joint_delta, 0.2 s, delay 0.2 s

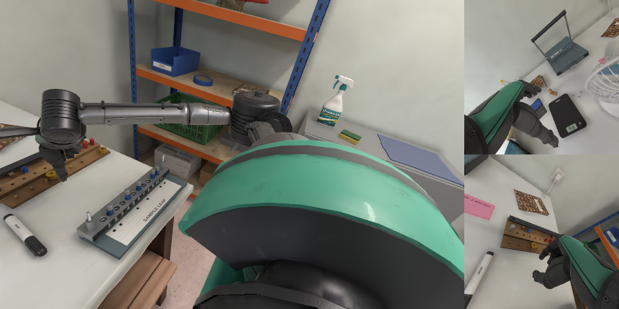R joints 90 75 -82 114 47 -73 72, 556 -353 843, 3 -3 -100, 89 -45 4, 14, tips 15 26 124, 15 68 125, 7 43 74, -10 40 66, -21 39 60. L joints 103 54 -45 106 73 -108 41, 516 242 1132, 0 0 -100, -100 0 0, 96, tips 15 12 123, 21 -106 124, 4 -106 125, -13 -107 122, -28 -104 102. Torso joints 168. Base. Head -72 30. Camera 128 -86 1228, 15 -82 -55, -93 -31 21

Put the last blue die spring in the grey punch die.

R545365465361477387638501t500500500i500500500m500500500r500500500l500500499 L504499501498501497500500 T498 B500500500 E500500
